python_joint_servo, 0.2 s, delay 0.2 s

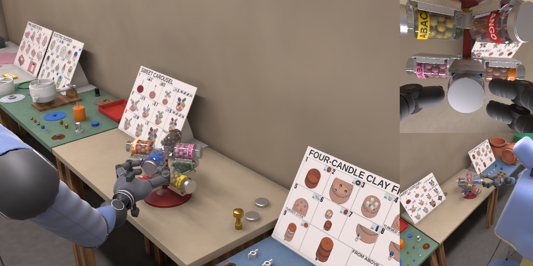R joints 65 83 -122 123 45 11 -31, 618 -347 171, 78 63 0, -63 78 1, 50, tips 0 -37 160, 15 35 161, -15 36 162. Torso joints 745. Base. Camera -6 -1582 899, 50 76 -41, 82 -57 -5
arm.servo_j([1.130, 1.455, -2.129, 2.149, 0.778, 0.189, -0.535])
arm.gripper.move(0.050)
arm.move_thumb(0.000, -0.037, 0.160)
arm.move_index(0.015, 0.035, 0.161)
arm.move_middle(-0.015, 0.036, 0.162)
torso.move(0.745)
base.move(0.000, 0.000, 0.000)

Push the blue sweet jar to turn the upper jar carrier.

arm.servo_j([1.099, 1.426, -2.124, 2.228, 0.775, 0.106, -0.620])
arm.move_thumb(0.000, -0.036, 0.159)
arm.move_index(0.015, 0.035, 0.162)
arm.move_middle(-0.015, 0.035, 0.161)
